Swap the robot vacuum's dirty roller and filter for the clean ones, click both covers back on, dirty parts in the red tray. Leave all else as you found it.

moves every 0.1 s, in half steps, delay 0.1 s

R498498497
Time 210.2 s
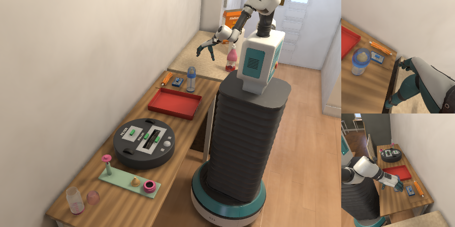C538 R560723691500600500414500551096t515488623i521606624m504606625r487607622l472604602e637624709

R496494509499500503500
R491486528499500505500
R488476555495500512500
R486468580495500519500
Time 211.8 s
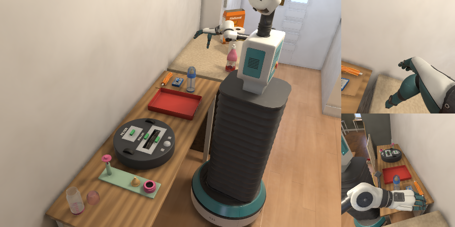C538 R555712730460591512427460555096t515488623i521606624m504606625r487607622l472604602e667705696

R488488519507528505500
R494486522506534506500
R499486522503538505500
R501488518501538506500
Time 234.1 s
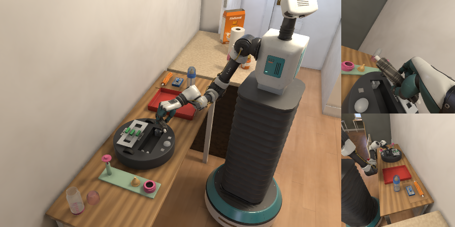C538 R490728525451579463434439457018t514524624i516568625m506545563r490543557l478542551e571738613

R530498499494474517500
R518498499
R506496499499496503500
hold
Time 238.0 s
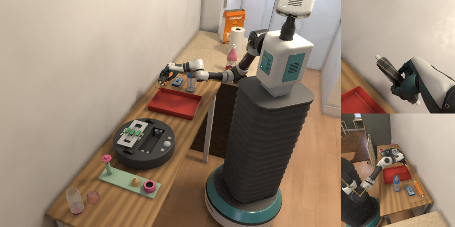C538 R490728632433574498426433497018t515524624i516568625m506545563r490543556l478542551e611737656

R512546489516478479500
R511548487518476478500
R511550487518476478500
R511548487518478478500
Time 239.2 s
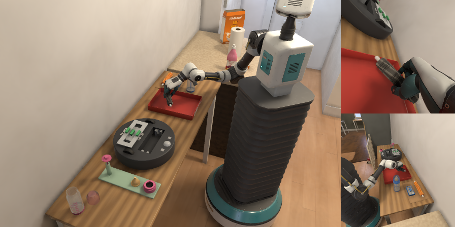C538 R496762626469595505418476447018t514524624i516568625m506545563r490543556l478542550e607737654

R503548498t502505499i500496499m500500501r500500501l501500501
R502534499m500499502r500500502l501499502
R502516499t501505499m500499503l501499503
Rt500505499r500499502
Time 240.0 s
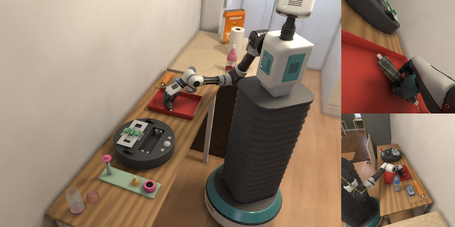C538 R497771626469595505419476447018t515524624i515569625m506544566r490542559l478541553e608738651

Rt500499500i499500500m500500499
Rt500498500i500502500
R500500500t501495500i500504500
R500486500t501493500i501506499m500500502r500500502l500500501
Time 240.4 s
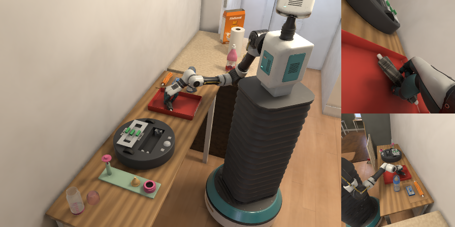C538 R497771626469595505419476447019t514524624i515571626m506544565r490542559l478541553e608738651

R500460500t501492501i500505500m500499505r500498503
R498430501498502501500m500500506r500498504l500500502
R497408502497506499500t500499500i500501500m500500506r500498503
R493396508495510496500m500500504r500500502l500500502
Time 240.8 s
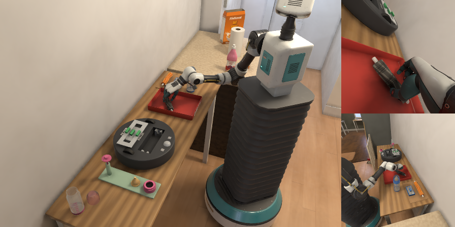C538 R496762627469595504418476448030t515516625i515577626m506544571r490540562l478541555e606736655

R491390512494514494500r500500502
R486390520493518495500r500500502l500500502
R481392527492522493500r500500502
R469408543492522493500
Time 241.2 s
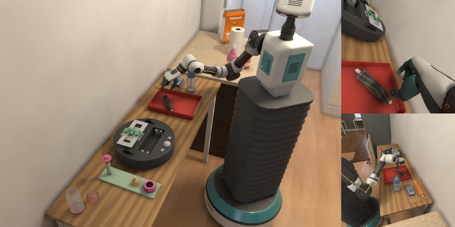C538 R494741630473596503412477458028t515517624i515577625m506544574r490540565l478541557e597730663

R457426562492524493500l500500501
R448454578491524492500
R444476588492522493500
R448496595492520493500l501499502
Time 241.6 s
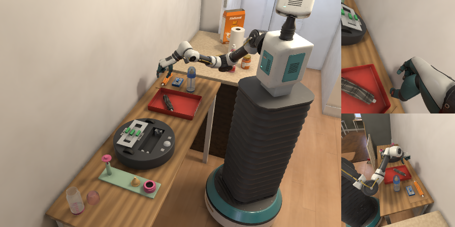C538 R485728643479598501405480475028t515517624i515577625m506544574r490540566l478540558e587718672

R458506598492520493500
R475514600494524494500l501499501
R495524602498528492500
R516534599498530489500
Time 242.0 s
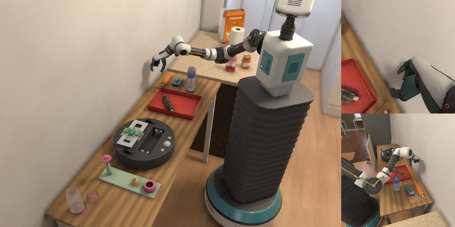C538 R478730664484599498402484491028t515517624i515577625m506544574r490540566l479539560e586710680

R532540595498530489500
R544542588498530489500
R549546585498530489500
R547552581501530490500
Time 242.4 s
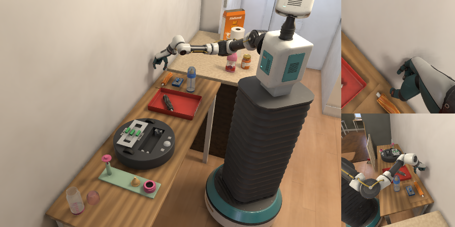C538 R484739683491600499401492512028t515517624i515577625m506544574r490540566l479539560e594701691

R544562576501530490500
R539562563499526491500
R530558547499522491500
R519540528500514493500
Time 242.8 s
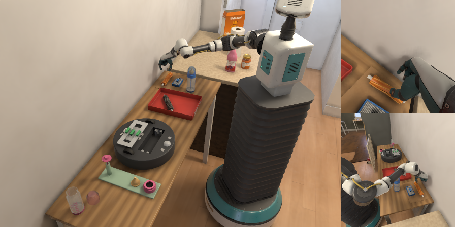C538 R492752698498600500405498531028t515517624i515577625m506544574r490540566l479539560e598699694

R509520511
hold
hold
hold
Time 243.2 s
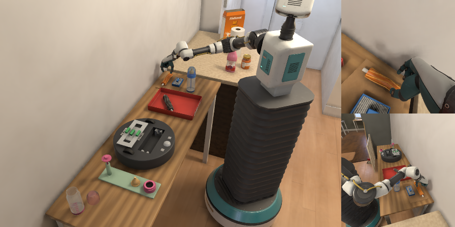C538 R494756701500600500407500536028t515517624i515577625m506544574r490540566l479539560e598702693

hold
hold
R502494496
hold
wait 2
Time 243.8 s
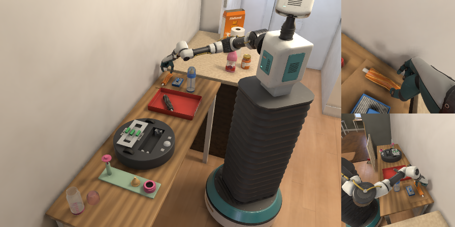C538 R494756701500600500407500536028t515517624i515577625m506544574r490540566l479539560e599701693

R495514499497500490500
R488530495492500482500
R485542490490498478500
R491542489494498482500
R499540491
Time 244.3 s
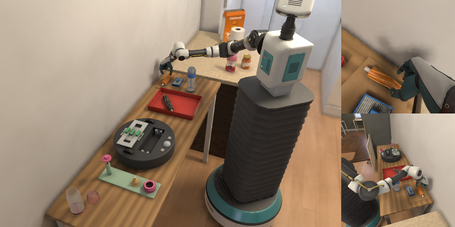C538 R492762700512599495407513535028t515517624i515577625m506544574r490540566l479539560e589710682

R506534494500500496500
R508520498
hold
hold
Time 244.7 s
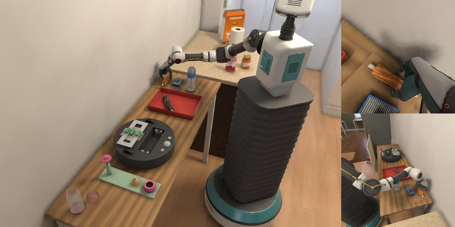C538 R493769699515599494408516534028t515517624i515577625m506544574r490540566l479539560e588713679

hold
Rt500505500i500496500
hold
Ri500496500
Rt500504500i500496500
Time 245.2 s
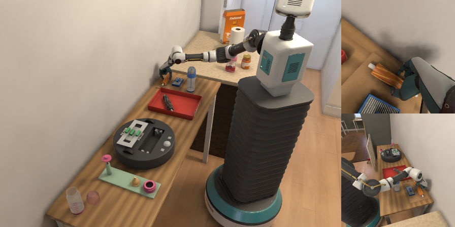C538 R493769699515599494408516535023t515521624i515573625m506544574r490540566l479539560e588713679

Ri500496500
Rt500503500i500496500
Rt500499500i499500500
Rt500505499i500495499l500500499
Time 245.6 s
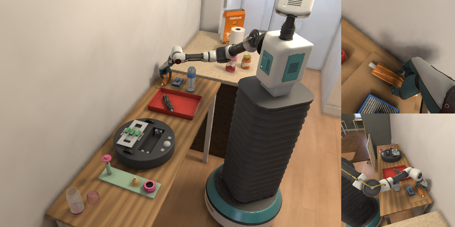C538 R493769699515599494408516535019t515523624i515570625m506544574r490540566l479539559e588713679

Rt500511498i501490498m500500497r500500497l500500497
Rt501514497i502486497
R502492499m500500497r500500497
R501474497t501514497i502486497m500500497r500500497l501501498
R501450495501502502500m500500497l501501498
R504428486507508508500m500500497r500500497l501501498
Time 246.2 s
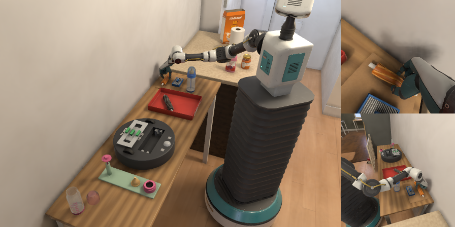C538 R493766699515599494408516535017t515524624i516569625m506544569r490540562l479540556e589711681

R506416471511516515500m500500497r500500497l500500498
R507410457514520517500
R506406443515522519500m500500497r500501498l500500498
R504414431516524521500
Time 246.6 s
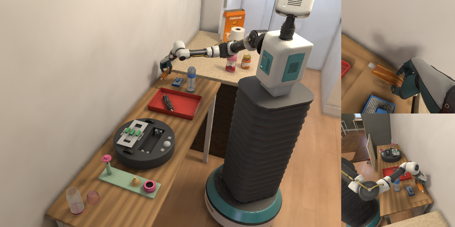C538 R493750693505600501411504545017t515525624i516569625m506544566r490539559l479540553e594707687

R503424422516524521500
R504430415516524521500m500501498r500501499l500501499
R504432410516524521500
R505436409517524518500
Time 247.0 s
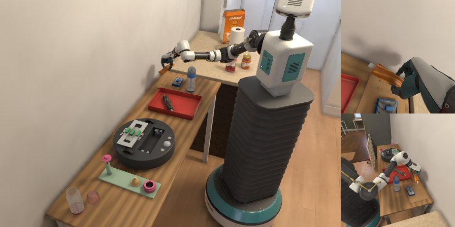C538 R494735678491599513421485559017t515525624i516569625m506544563r490541557l478541552e591720673

R504436407517524518500t502514497r499501499l500501499
R505436405517524518500
R504436407518524520500
R505438409518524520500r500502499
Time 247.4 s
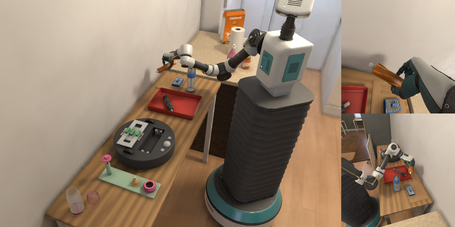C538 R494722661481594527435467569017t516525624i516569625m506545563r490542556l478542551e583731640

R505438412517524518500
R505446425514520517500
R505456444512514514500
R504476470507508508500
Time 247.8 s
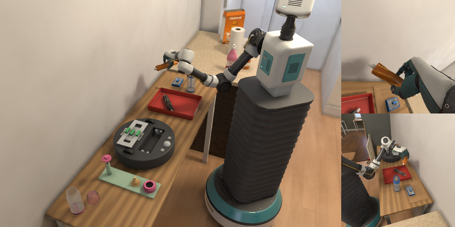C538 R495711645474588540451452573017t516525624i516569625m506545563r490543556l478542551e580730616

R502488487
hold
hold
hold
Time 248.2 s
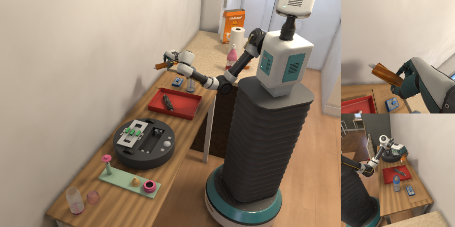C538 R495709642474587542454450574017t516525624i516569625m506545563r490543556l478542551e580730614

hold
R503498498
R504498500
hold
hold
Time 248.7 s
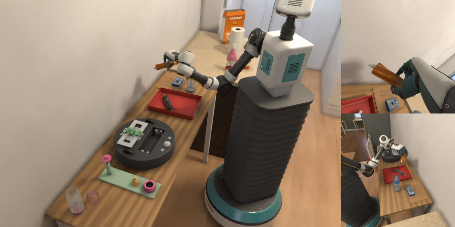C538 R495709642474587542454450573017t516525624i516569625m506545563r490543556l478542551e580730614

hold
hold
B500500506
B500500517
B500500531
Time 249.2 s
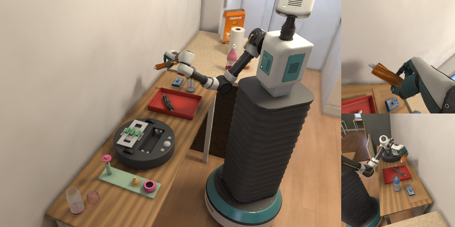C538 R494709641473587542453450573017t516525624i516569625m506545563r490543556l478542551e579730613

B500500543
B500500553
B500500562
B500500569
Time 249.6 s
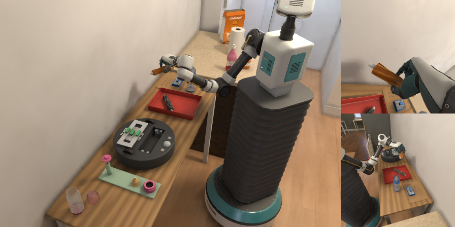C538 R488709621468587538444450566017t516525624i516569625m506545563r490543556l478542551e575730604

B500500575
B500500577
B500500580
B500500578
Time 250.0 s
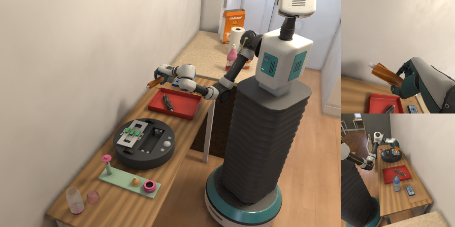C538 R483709586460587530431450552017t516525624i516569625m506545563r490543556l478542551e572730589

B500500575
B500500568
B500500562
B500500552
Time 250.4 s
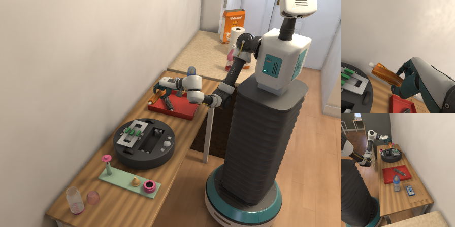C538 R486709552455587521421450536017t516525624i516569625m506545563r490543556l478542551e573730574

B500500542
B500500530
B500500518
hold
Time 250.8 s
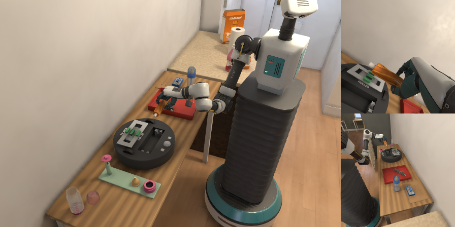C538 R491709535453587516418450527017t516525624i516569625m506545563r490543556l478542551e574730568

hold
hold
hold
hold
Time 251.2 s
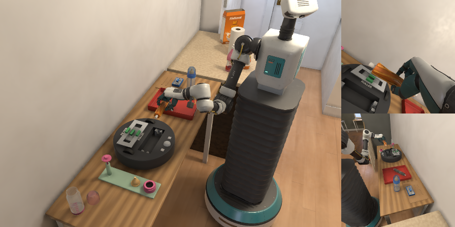C538 R491709535453587515417450527017t516525624i516569625m506545563r490543556l478542551e574730568

R492520493497502490500
R479544487492504479500
R467566482488504472500
R460576479488504468500
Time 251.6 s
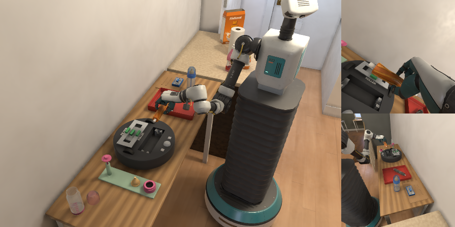C538 R487718532464592512413462530017t516525624i516569625m506545563r490543556l478542551e569728568

R459582477487506466500
R459584477486506464500
R461582476486506464500
R463578480487504466500
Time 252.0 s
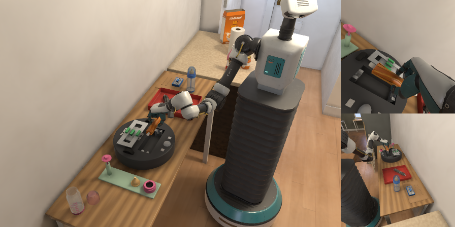C538 R479736527489599505408488536017t516525624i516569625m506545563r490543556l478542551e560723568

R477570488490502478500
R493560495
R503534501
R504510500t503514497
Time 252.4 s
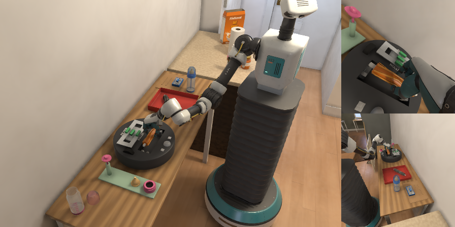C538 R476749525499600500407499537017t516525624i516569625m506545563r490543556l478542551e558722568

hold
hold
R503496501
R504502502t500513496i501486496
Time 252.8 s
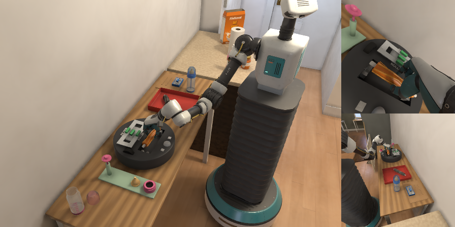C538 R476749525498600500407498537017t518525624i516569625m506545563r490543556l478542551e558722568

R504514502500498500500
R504524502
R504526502500498500500
R503524501
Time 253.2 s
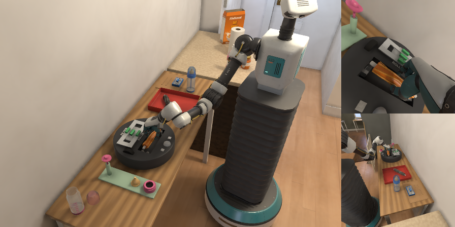C538 R476754526499600500407499536018t517524624i515569625m506545563r490543556l478542551e559723570

R503522501
R502518499
R501512497
R501508497
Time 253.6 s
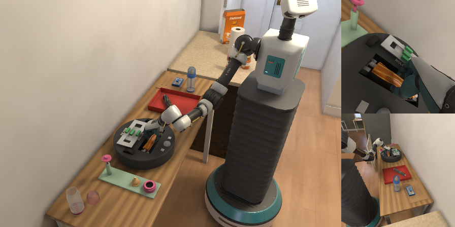C538 R476758525499600500407499536018t517524624i515569625m506545563r490543556l478542551e559723570

R503508501
R504506502
R504504502
hold
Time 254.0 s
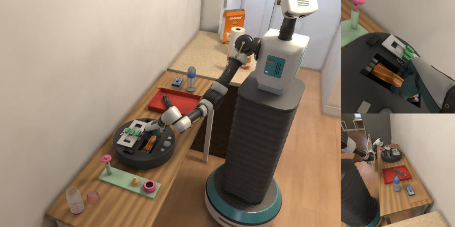C538 R475759525498600500407498536017t516524624i515568625m506545563r490543556l478542551e559723570

Rt500514497
hold
R504504502t500511498i501491498
R504506502t500504499i500497499
Rt500499500i500501500
Ri500502500
R504500502
R504480502t500499500
R504456502t500498500
